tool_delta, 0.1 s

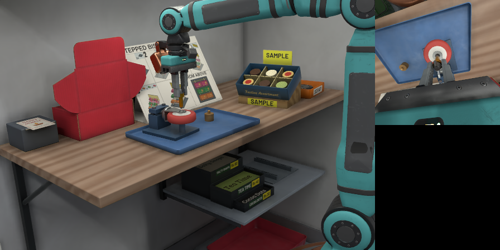R -37 327 1381, 0 100 0, -72 0 -69, 21. Camera 474, -1 30 95, 100 4 0

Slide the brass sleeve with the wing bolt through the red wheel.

R500499511500500500490
